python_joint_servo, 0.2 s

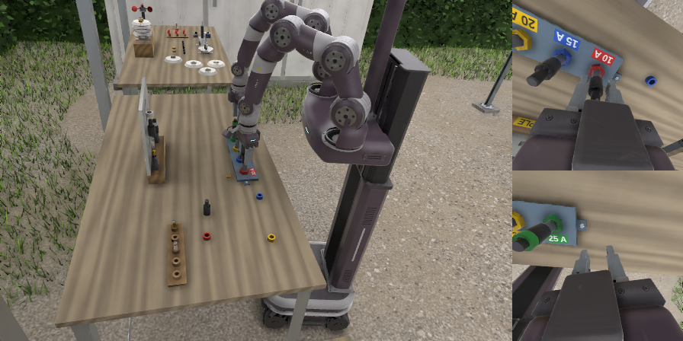R joints 18 27 40 93 1 20 -46, 398 -297 83, 0 1 -100, 47 -89 -1, 34. L joints -26 24 43 97 0 16 -128, 359 40 80, 0 0 -100, -43 90 0, 35. Torso joints 816. Base. Camera 386 1118 815, -5 -81 -59, -100 1 8
right.servo_j([0.313, 0.468, 0.701, 1.631, 0.015, 0.346, -0.811])
right.gripper.move(0.034)
left.servo_j([-0.462, 0.419, 0.743, 1.701, 0.004, 0.274, -2.241])
left.gripper.move(0.035)
torso.move(0.816)
base.move(0.000, 0.000, 0.000)

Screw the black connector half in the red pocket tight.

left.servo_j([-0.462, 0.421, 0.741, 1.700, -0.001, 0.277, -1.783])
